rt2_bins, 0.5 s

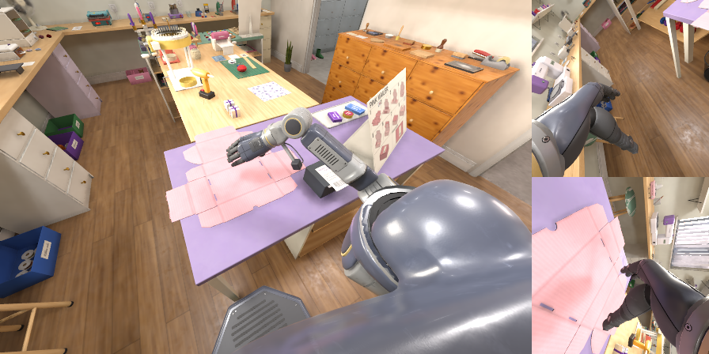R 533 -195 922, 62 -7 -78, 2 100 -7, 96, tips 15 -12 123, 21 106 124, 4 106 125, -13 107 122, -28 104 102. L 328 505 992, 0 0 -100, -100 0 0, 96, tips 15 12 123, 21 -106 124, 4 -106 125, -13 -107 122, -28 -104 102. Base. Head -28 50. Camera 100 -35 1363, 56 -30 -77, -47 -88 0

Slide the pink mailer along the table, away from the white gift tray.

0 105 107 107 137 136 130 0 128 128 128 128 128 128 128 128 128 128 128 128 128 128 128 128 128 128 128 128 128 0 128 128 128 128 128 128 128 128 128 128 128 128 128 128 128 128 128 128 128 128
